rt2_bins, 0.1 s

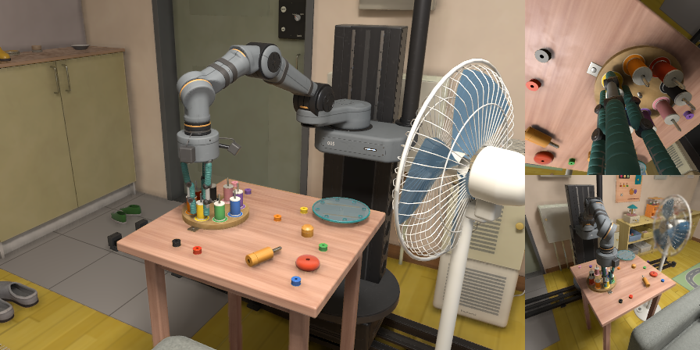R 671 -170 45, 0 0 -100, -31 -95 0, 26. Base. Camera 1534 492 550, -81 -46 -36, -49 87 0

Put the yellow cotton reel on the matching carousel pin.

0 128 128 128 128 128 128 176 128 128 128
